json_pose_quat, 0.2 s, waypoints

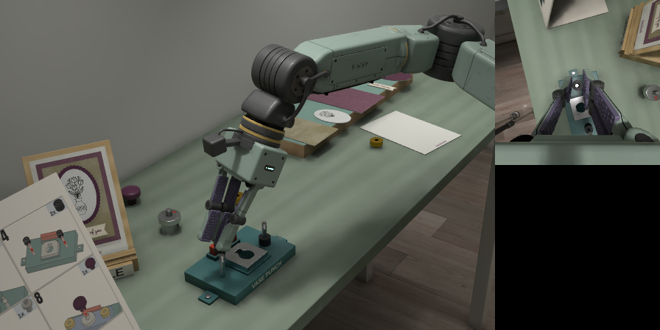R 647 297 93, 11 49 -87, 97 -23 0, 17. Base. Camera 65 882 660, 58 -65 -48, -76 -65 -4
{"arm": {"position": [0.647, 0.297, 0.093], "rotation": [0.161, -0.758, -0.599, -0.202], "gripper": 0.017}, "base": [0.000, 0.000, 0.000]}

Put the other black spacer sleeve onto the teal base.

{"arm": {"position": [0.647, 0.296, 0.091], "gripper": 0.010}}
